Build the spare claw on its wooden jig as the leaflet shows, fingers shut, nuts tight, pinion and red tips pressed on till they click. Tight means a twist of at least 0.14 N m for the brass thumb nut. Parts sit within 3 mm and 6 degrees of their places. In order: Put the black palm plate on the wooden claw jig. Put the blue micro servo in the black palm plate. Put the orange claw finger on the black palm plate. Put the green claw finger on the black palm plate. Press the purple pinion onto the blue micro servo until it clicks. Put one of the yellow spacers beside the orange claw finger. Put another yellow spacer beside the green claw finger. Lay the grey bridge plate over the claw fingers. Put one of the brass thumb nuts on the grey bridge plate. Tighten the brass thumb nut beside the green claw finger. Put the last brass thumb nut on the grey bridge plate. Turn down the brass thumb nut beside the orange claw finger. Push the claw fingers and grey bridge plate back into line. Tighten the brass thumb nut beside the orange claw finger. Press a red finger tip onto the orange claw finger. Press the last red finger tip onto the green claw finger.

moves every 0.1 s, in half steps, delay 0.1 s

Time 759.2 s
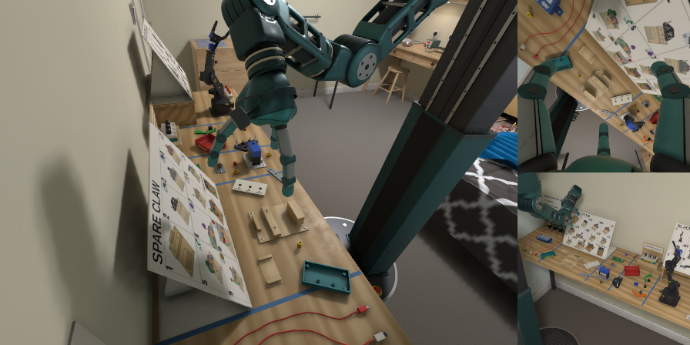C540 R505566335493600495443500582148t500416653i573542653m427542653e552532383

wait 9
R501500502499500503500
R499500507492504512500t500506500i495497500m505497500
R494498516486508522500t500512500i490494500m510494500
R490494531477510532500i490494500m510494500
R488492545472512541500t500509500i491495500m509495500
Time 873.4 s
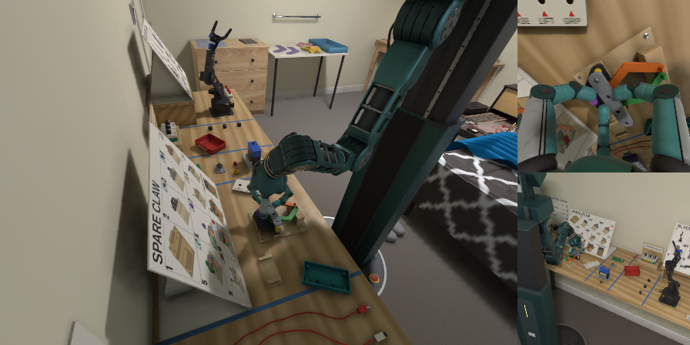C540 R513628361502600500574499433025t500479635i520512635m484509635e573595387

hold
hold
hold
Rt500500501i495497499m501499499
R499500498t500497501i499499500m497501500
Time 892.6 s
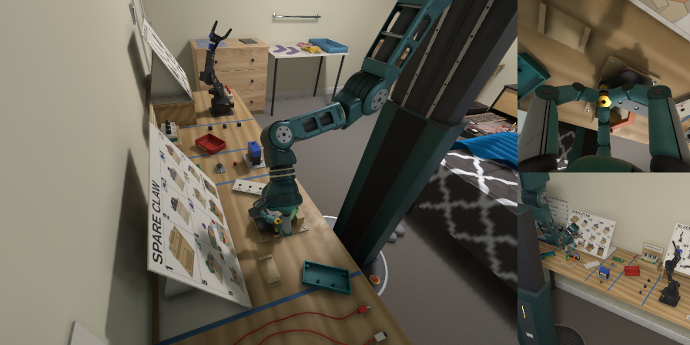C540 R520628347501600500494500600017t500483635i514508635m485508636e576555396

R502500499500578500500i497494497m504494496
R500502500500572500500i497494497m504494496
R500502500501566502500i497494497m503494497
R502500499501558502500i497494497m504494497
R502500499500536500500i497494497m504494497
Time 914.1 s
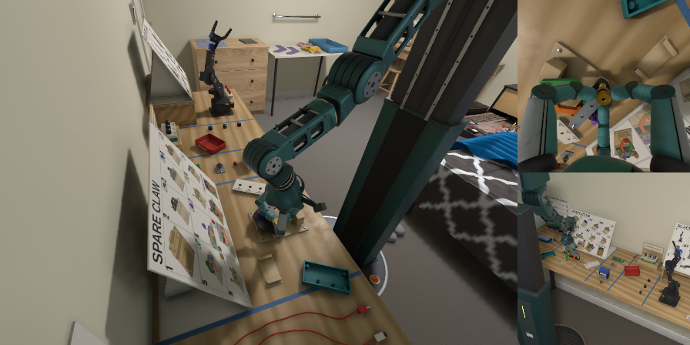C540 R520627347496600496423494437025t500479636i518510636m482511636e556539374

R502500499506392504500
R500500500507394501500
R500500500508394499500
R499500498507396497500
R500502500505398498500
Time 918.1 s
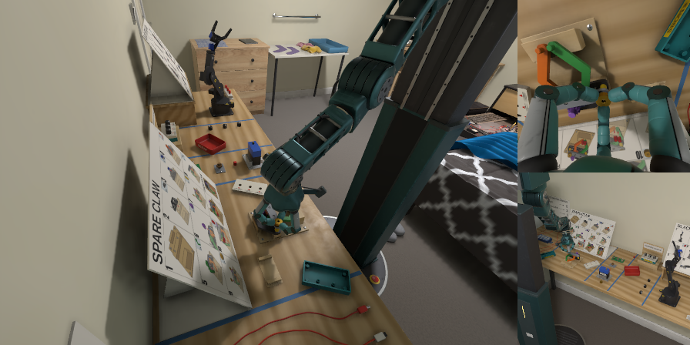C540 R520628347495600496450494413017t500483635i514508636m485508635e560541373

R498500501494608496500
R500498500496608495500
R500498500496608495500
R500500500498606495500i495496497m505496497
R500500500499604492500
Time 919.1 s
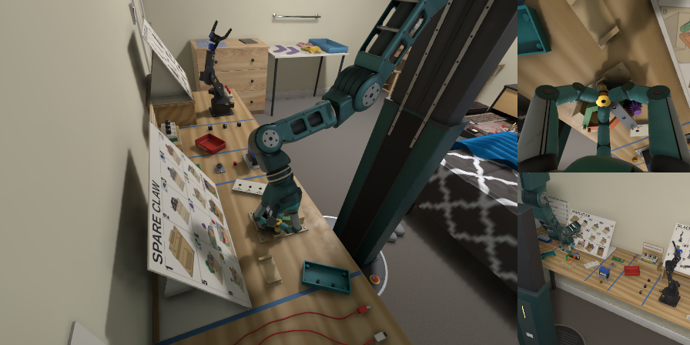C540 R520628347500600501441499581017t500483635i514508636m485508636e564549390

R500500500500598500500i496496497m505495497
R500500500500594500500i496496497m505495497
R502500499501588502500i496496497m504495496
R502500499501580502500i496496497m504495496
R500500500501572502500i496496497m504495496
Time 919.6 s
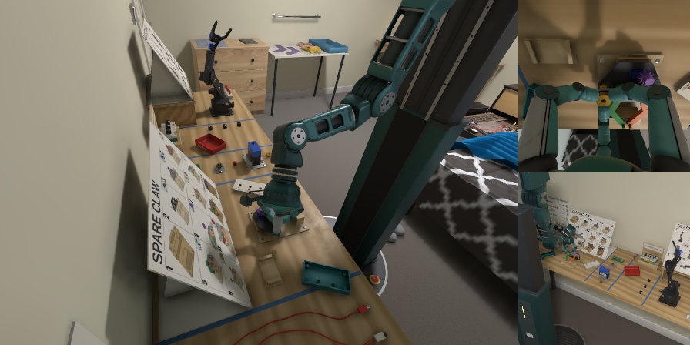C540 R520628347501600500532500595017t500483636i514508636m486508636e580557397

R500500500501566502500i496496497m504495497
R502500499501558502500i496496497m504495497
R502500499501534502500i496496497m504495497
Ri496495497m504495497
R500500500500502500500i496495497m504495497
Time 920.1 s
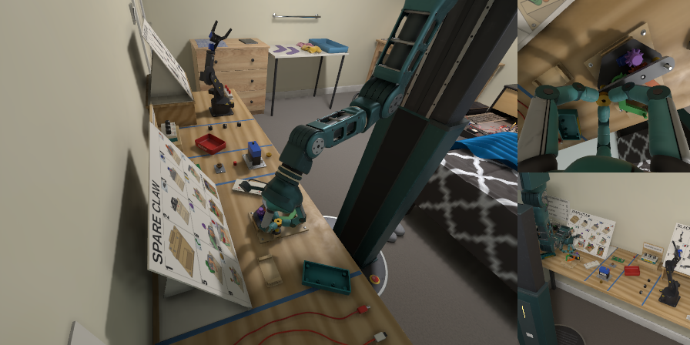C540 R520628347500600500567500575017t500483636i515508636m486508636e584558398

Rt500503498i498497498m502497498
Ri498497498m502497498
Rt500502499i498498499m501497499
R500498500t500501500i499499500m501499500
Rt500499500i500500499m500500499
R500498500t500499500i501500500m499500500
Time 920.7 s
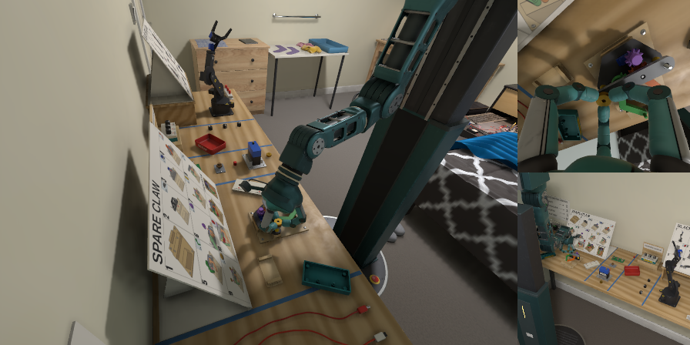C540 R520628347500600500567500574018t500483636i515509636m485509636e584558398

Rt500498499i502501499m499501499
Rt500498500m498501500
Rt500498500
Rt500499500i501501500
R500500500500496500500t500499500
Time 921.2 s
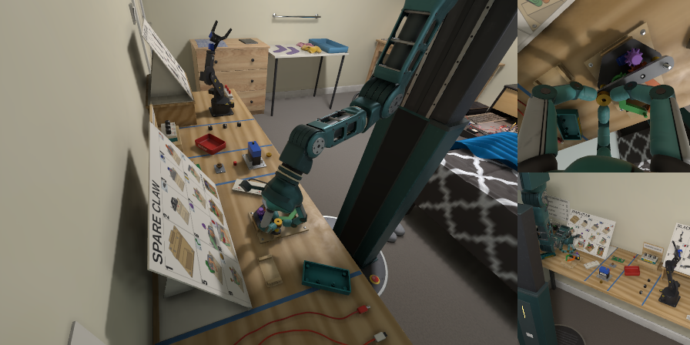C540 R520627347500600500567500574023t500480636i517510636m483510636e584558398

R500498500500474500500m499501500
R500496500500452500500
R500498500500438500500i501501501
R500500500500432500500
R498498501500424500500
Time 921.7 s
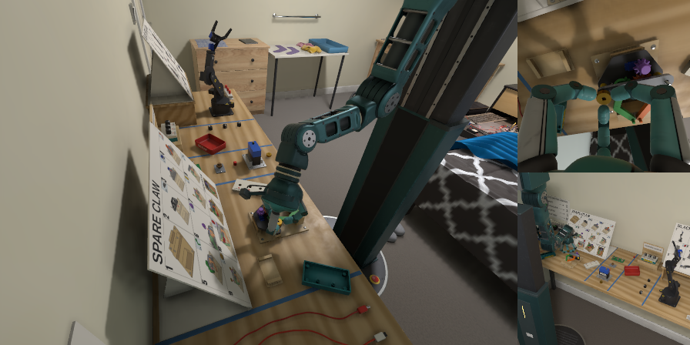C540 R520627347500600500529500596025t500479636i518510636m482511636e581557398

R498500501500416500500
R498500501499408498500
R498500501499404498500
R497500499500400500500
R497500499500396500500
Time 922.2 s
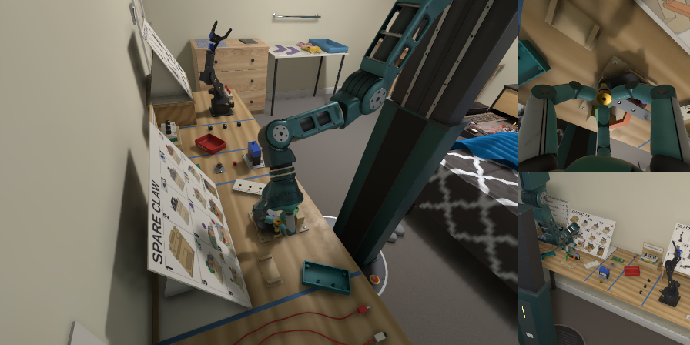C540 R520627347500600500454500589025t500479636i518511637m482511636e570553394

R500498500499396503500
R500498500498396505500
R500500500501396506500
R500498500501396506500
R501498497501396506500
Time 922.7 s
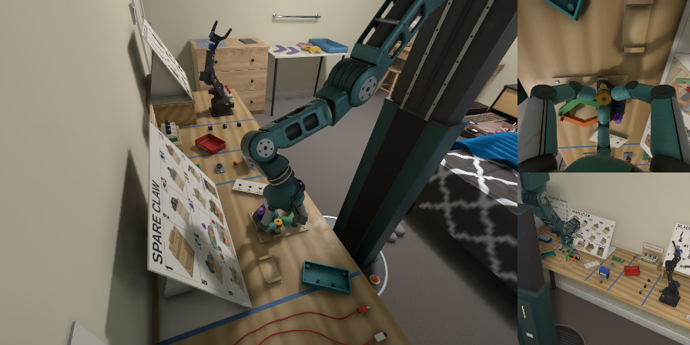C540 R520627347496600498401497512025t500479636i518511637m482511636e557544384

R499500498502394505500
R499500498504392505500
R502500499506390504500
R502500499506392504500
R500500500506394504500
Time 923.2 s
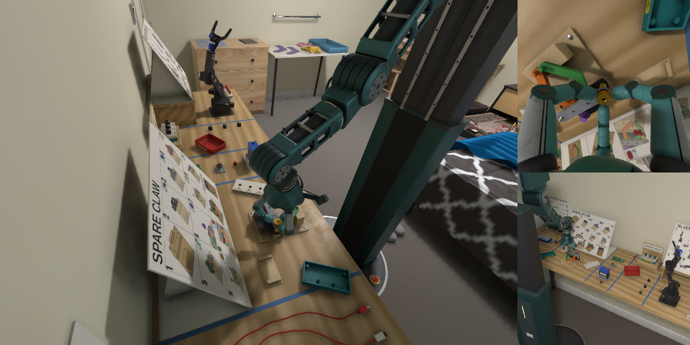C540 R520627347496600496446494416025t500479636i518511637m482511636e558540373

R500500500507394501500
R502500499508394499500
R502500499507396497500
R500500500505398498500
R500500500502398499500
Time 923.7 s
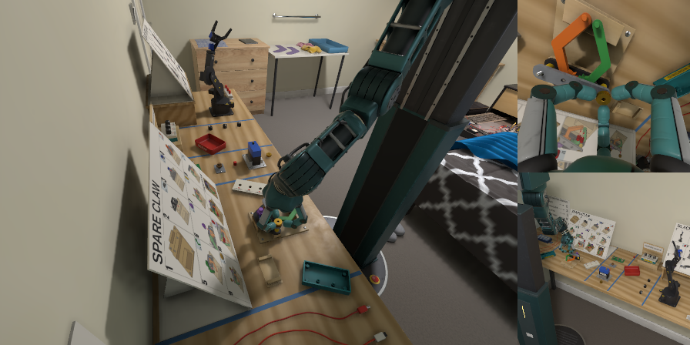C540 R520627347500600500540499408025t500479636i518511637m482511636e569547377

R503500501500396500500
R503500501500398500500
R501500502500400500500
R500502500498406501500
R500502500498412501500
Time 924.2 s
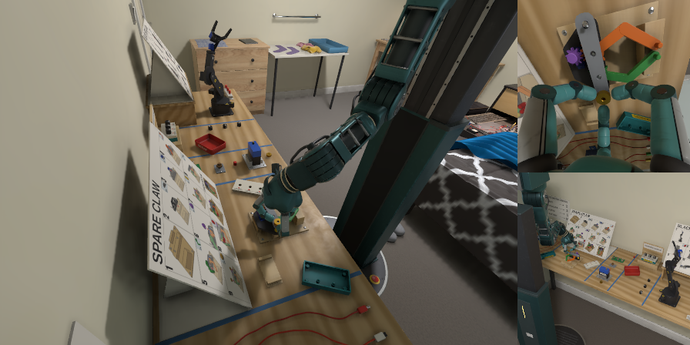C540 R520627347501600501595499470025t500479636i518511637m482511636e579554387

R500500500498422501500
R501500502498428501500
R501500502498434501500
R499500503498442501500
R498500501500466500500
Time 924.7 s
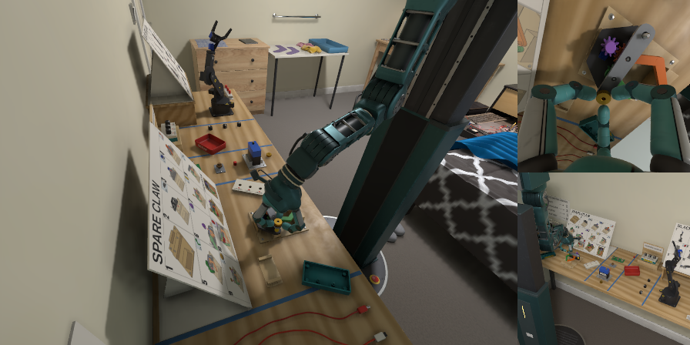C540 R520627347500600500591500542025t500479636i518511637m482511636e585558397

R500500500500488500500
hold
hold
R500504500t500503501i497498500m502499501
Rt500505501i495497500m504498501
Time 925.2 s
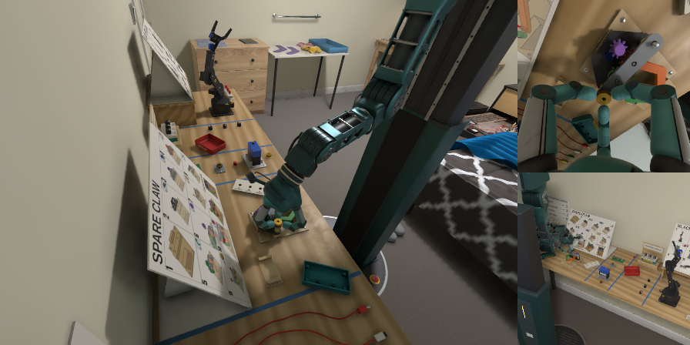C540 R520627347500600500588500547025t500479636i518511637m482511636e585558397

R500504500m504498500
Rt500504500i495497500m505497500
Rt500500499i499499499m501499499
R501502502500504500500t500506495i491495493m509495493
R501502502500526500500t500512491i483490486m516491486
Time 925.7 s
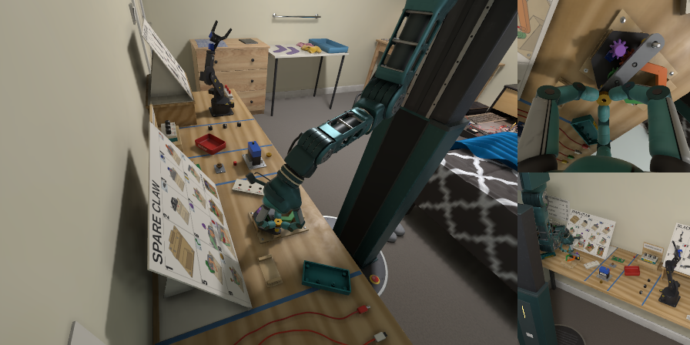C540 R520627347500600500588500547018t500483637i515509637m485509637e585558397

R500502500502548499500t500514490i482489484m518490485
R499500498500562500500t500510494i486492490m514492490
R499500498500570500500t500510494i486492490
R500500500500576500500t500511493i484491488m516491489
R500500500500582500500t500513491i482490486m517490486
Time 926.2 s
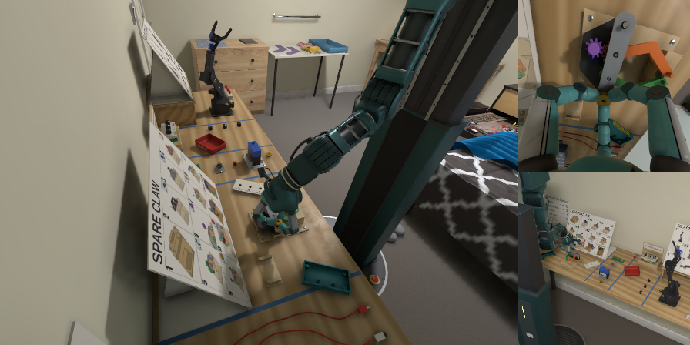C540 R520628347500600500600500490015t500484635i514508635m486508635e583556392

R502500499500590500500t500514490i481489484m519489484
R499500498502598499500
R499500498502602499500
R499498498500604500500
R500498500496604502500
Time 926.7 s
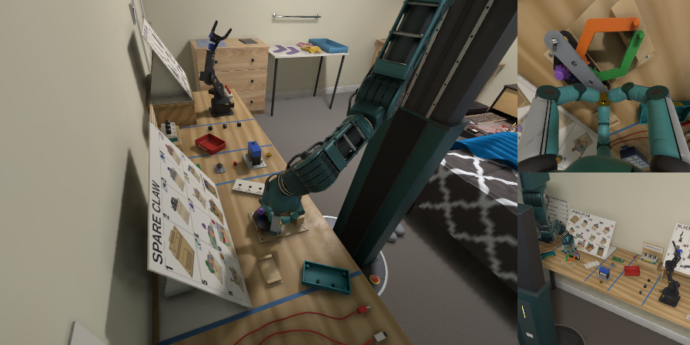C540 R520628347500600500561500421015t500484635i514508635m486508635e574551381

R500498500496604502500
R500498500495604502500
R500500500495604502500
R498500501494606501500
R497498499495606498500
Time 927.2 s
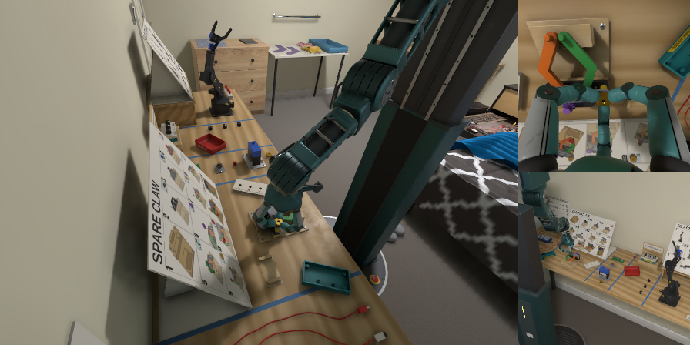C540 R520628347496600497468496405015t500484635i514508635m486508635e562542373

R497498499494608496500t500512492i483489486m517490487
R498498501494608496500t500514491i481488484m519489485
R500498500496608495500
R500500500496608495500
R500500500498606495500t500512492i483489486m517490486
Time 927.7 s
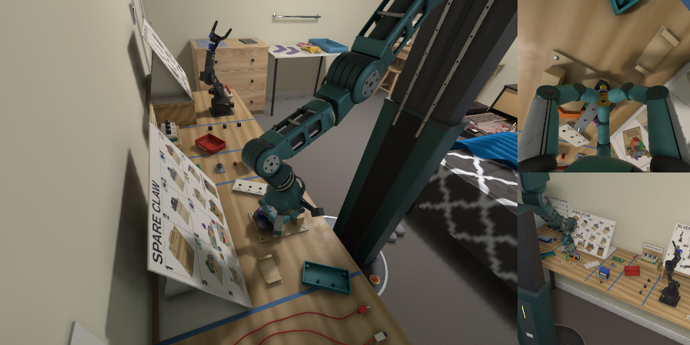C540 R520628347496600497401495487015t500484635i513508635m486508635e555540379

R500500500499606494500t500513491i482489484m518489485
R500500500499604494500t500514491i481488484
R500500500501604493500
R500500500500606496500m519489485
R503500501500606500500
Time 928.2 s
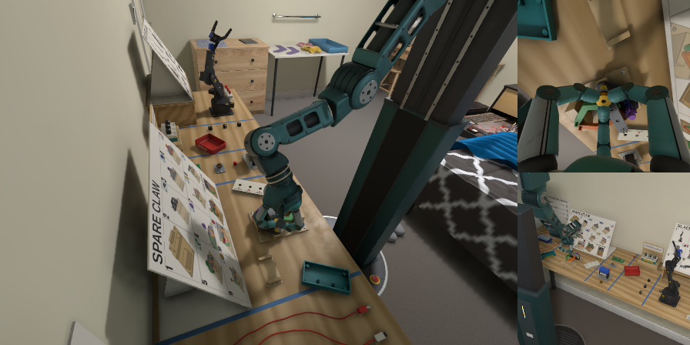C540 R520628347500600500433500575015t500484635i513507635m486508635e563549389

R503500501500604500500
R503500501500600500500t500514489i483489485m520488483
R502500499501594502500
R502500499501590502500
R502500499501582502500
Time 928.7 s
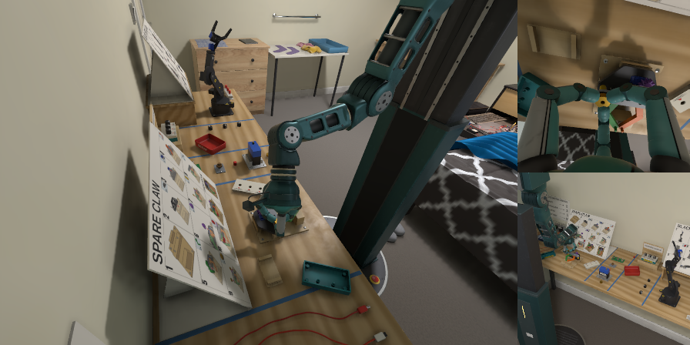C540 R520628347501600500509500600014t500484635i512507635m485509636e576555396

R502500499501574502500
R502498499501568502500
R501498497501560502500t500514491m521487482
R501500497501536502500
Rm520487482
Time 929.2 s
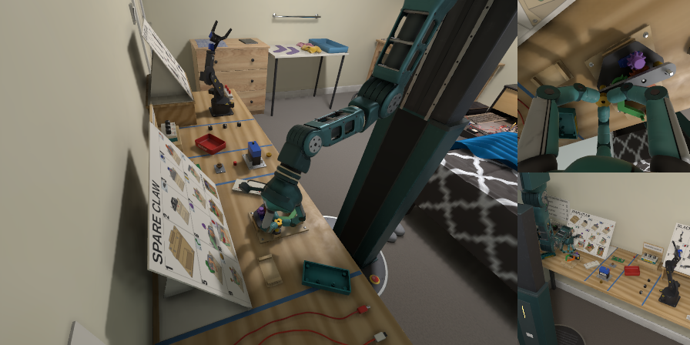C540 R520628347501600499565500576015t500484635i513507635m485508636e584558398

Ri482489485m520487482
Ri482489485m520487482
Rt500511493i486491489m516490487
Rt500504498i495497497m506496496
Rt500499500i499500500m500500501
Ri501500500m499501500
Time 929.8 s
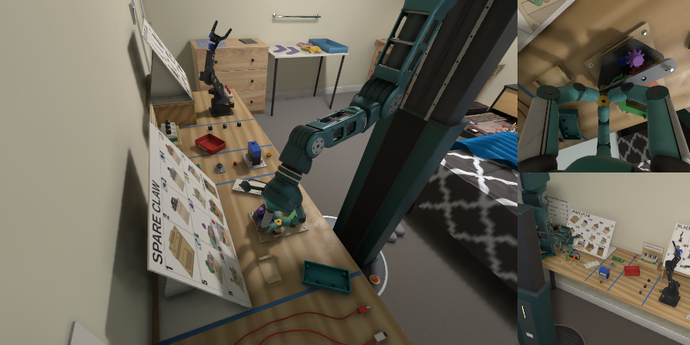C540 R520628347500600499566501575017t500483636i514508636m485509637e585558398

Rt500498499
Rt500498499i501501499m498501499
Rt500497499i502501499m498501499
R500500500m497501499
Rt500499500
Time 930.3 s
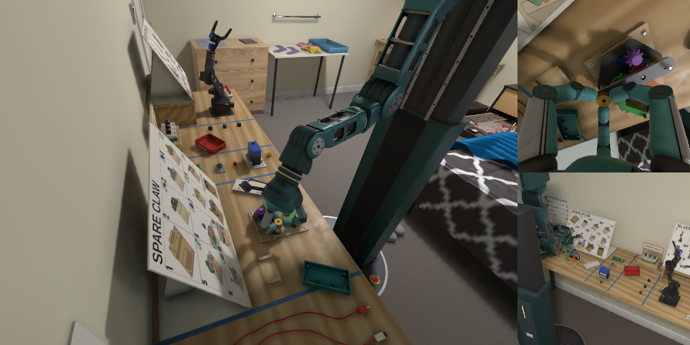C540 R520628347500600500567500575022t500480635i516509635m483510636e584558398

Ri501501500m499500500
Rt500500501i501501501
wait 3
Rt500495500i504502500m496502500
hold
hold
R500498500
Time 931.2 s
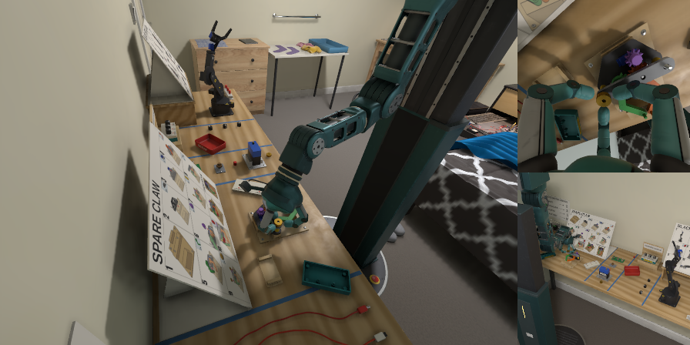C540 R520628347500600500567500575032t500475636i521512636m479512636e584558398

hold
R500498500
R501488502
R500472500
R499464507493498510500
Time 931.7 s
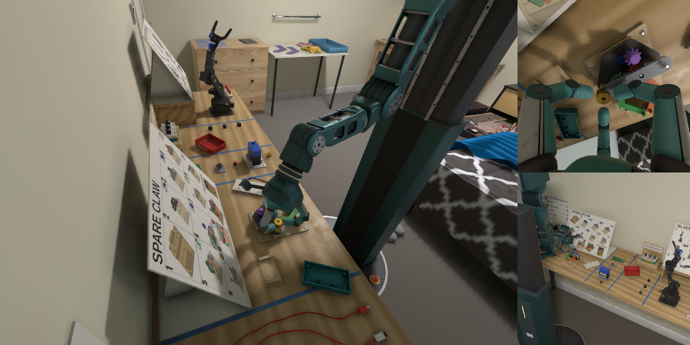C540 R520626347500600500567500575034t500474636i521512636m478513636e585558398

R497464519482492523500
R499470531475488533500
R498478538475488538500
R498488538481492535500
R496496535485494531500
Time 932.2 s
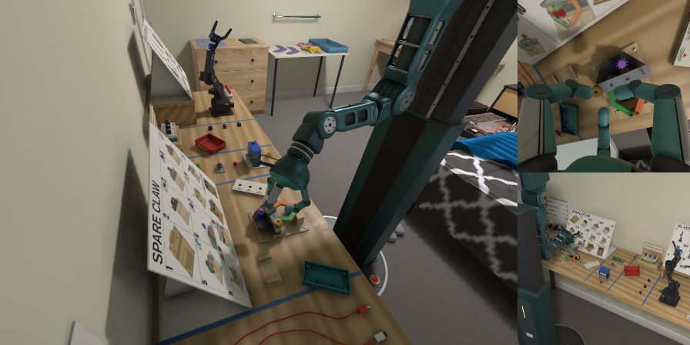C540 R519617354474594480555532577034t500474636i521512636m478513636e601560410

R495500533489494525500
R495502533493496523500
R495502537496496521500
R496502546498496521500
R497500561505496522500
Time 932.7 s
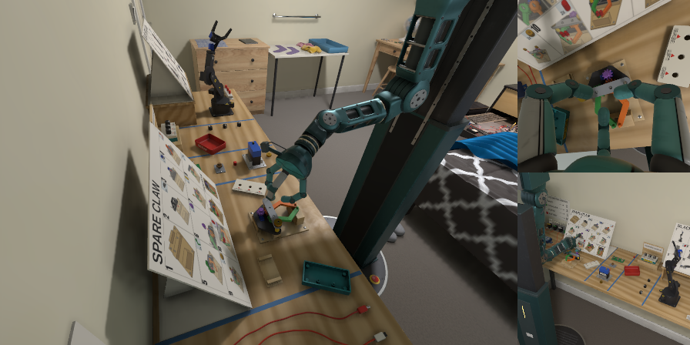C540 R517617363457586473545546577034t500474636i521512636m478513636e609559413

R495498581514494522500
R494498599522492519500
R497498611529492515500
R498498617534494511500
R501500618536496508500
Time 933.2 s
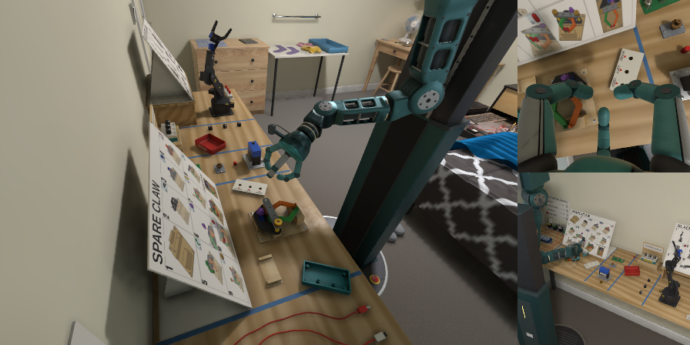C540 R516616391443581487531536588034t500474636i521512636m478513636e617558407

R503500619537496505500
R504502621538496502500
R503502619536496492500
R503502619534496478500
R501510614524494461500
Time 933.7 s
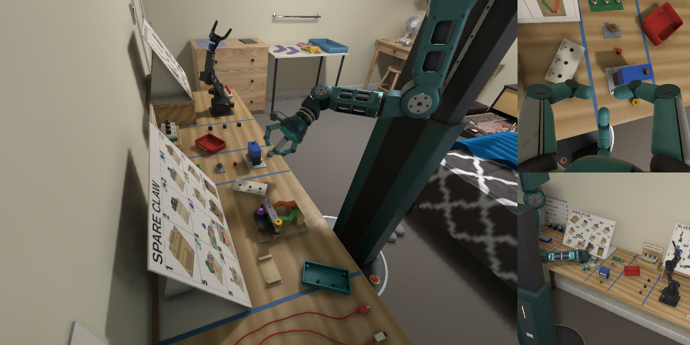C540 R517617420443582508527510596034t500474636i521512636m478513636e613558402

R498524602509492441500
R499536584496492434500
R497544561487494438500
R497542537487498451500
R499534518490498469500
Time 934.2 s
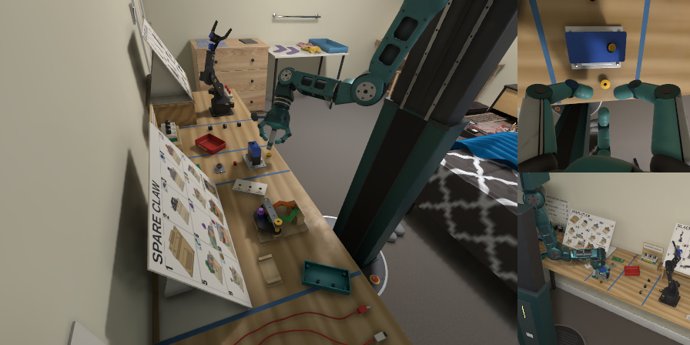C540 R518626442489599504520498598034t500474636i521512636m478513636e585558419

R503524507494498483500
R503510503
R500502500499500498500
hold
hold
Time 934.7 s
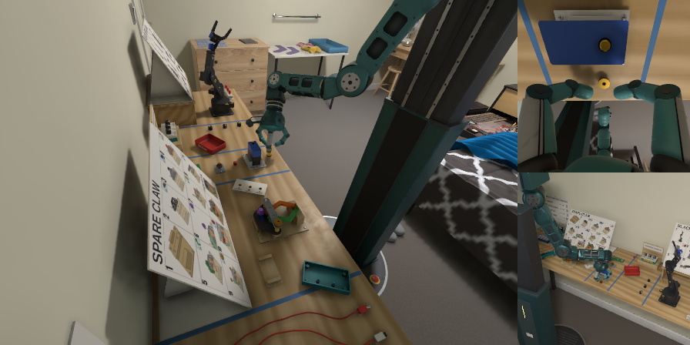C540 R519630444500600500519500598034t500474636i521512636m478513636e575554425

hold
R497510499t500501500
R497522499t500505498i494497497m506497497
R496530500t500503500i498499500m501499500
R496534500t500503499i496498498m504498498
